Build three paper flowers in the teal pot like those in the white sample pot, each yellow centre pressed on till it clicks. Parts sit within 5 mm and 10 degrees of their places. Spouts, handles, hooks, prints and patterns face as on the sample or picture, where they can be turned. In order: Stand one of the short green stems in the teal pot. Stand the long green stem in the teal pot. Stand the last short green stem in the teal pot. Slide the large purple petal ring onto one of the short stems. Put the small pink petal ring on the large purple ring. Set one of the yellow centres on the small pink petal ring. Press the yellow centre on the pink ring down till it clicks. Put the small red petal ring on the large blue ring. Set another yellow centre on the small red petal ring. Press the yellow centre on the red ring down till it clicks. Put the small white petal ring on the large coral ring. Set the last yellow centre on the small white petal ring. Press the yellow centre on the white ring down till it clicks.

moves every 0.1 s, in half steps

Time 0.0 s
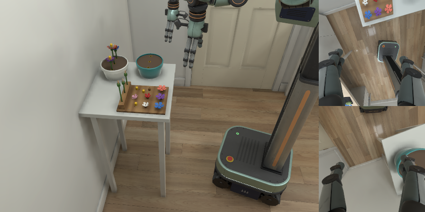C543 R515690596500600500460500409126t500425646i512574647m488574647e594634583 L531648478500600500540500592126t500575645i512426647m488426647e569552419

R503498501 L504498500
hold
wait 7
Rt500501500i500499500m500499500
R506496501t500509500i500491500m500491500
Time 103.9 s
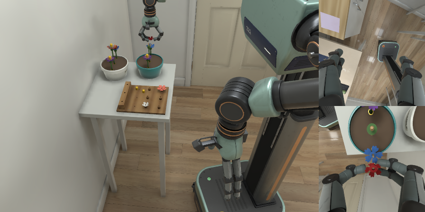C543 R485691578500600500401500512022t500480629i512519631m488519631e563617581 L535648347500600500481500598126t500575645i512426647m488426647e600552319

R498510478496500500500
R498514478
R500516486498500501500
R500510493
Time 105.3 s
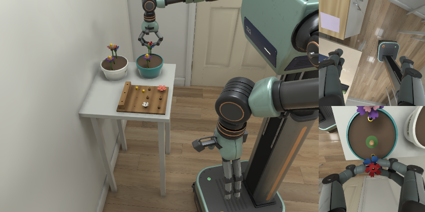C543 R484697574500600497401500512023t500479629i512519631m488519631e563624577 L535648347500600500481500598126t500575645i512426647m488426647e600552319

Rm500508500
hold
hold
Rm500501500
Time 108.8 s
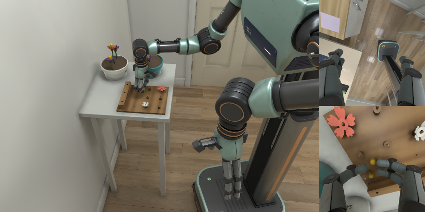C543 R474723516500600500457500410019t500481629i512517631m488518631e553662526 L535648346500600500481500598126t500575645i512426647m488426647e601552319

hold
hold
hold
R503512501
R504524500t500505500i500496500m500496500
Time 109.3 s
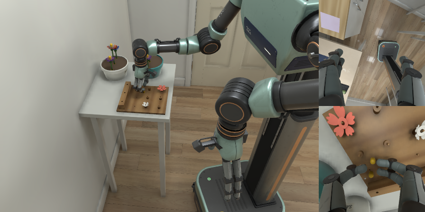C543 R474724516500600500457500410019t500481629i512517631m488518631e553662526 L535648346500600500481500598126t500575645i512426647m488426647e600552319

R506526499t500506500i500495500m500495500
R504522500i500495500m500495500
R503512501t500504500i500495500m500495500
R501502502i500495500m500495500
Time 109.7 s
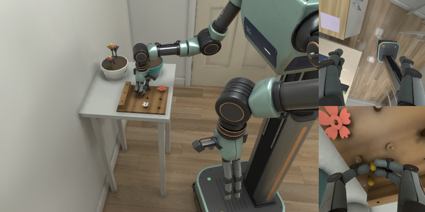C543 R474729516500600500457500410008t500487629i512512631m488513631e553662524 L535648346500600500481500598126t500575645i512426647m488426647e600552319

Rt500503500i500495500m500495500
Rt500498500i500495500m500495500
Rt500500499i500499499m500499499
Rt500502498i500499498m500499498
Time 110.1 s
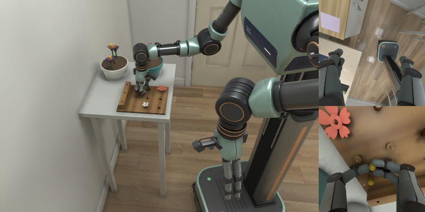C543 R474729516500600500457500410005t500487630i512508631m488508631e553662524 L535648346500600500481500598126t500575645i512426647m488426647e601552319

Ri500500499m500500499
Rm500499499
Ri500499500
Rt500502500
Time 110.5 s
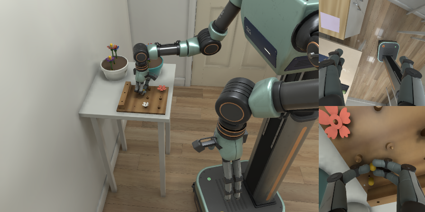C543 R474729516500600500457500410004t500488629i512509631m488509630e553662524 L535648346500600500481500598126t500575645i512426647m488426647e600552319

R501496502
R501484502
R501468502
R500446504500510500500
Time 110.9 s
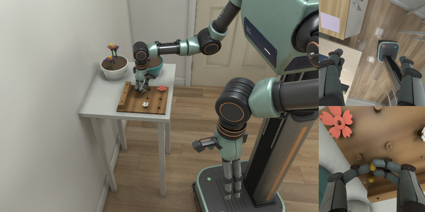C543 R474726516500600500457500410004t500488629i512509631m488509630e554662525 L535648346500600500481500598126t500575645i512426647m488426647e600552319

R499426510500520500500
R493414523500528500500
R488406538500532500500
R486408553499534498500
